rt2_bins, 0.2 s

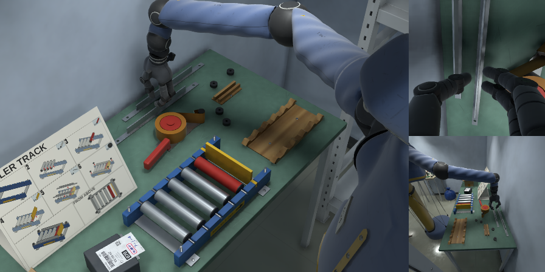R 747 -858 81, 10 -6 -99, -87 48 -12, 19, tips 0 -21 176, 15 20 178, -15 20 178. Base. Camera 281 602 1460, 14 -68 -72, -98 -20 1

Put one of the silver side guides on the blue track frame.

0 128 128 123 128 128 128 223 128 128 128 128 128 128 128 128 128 128 128 128
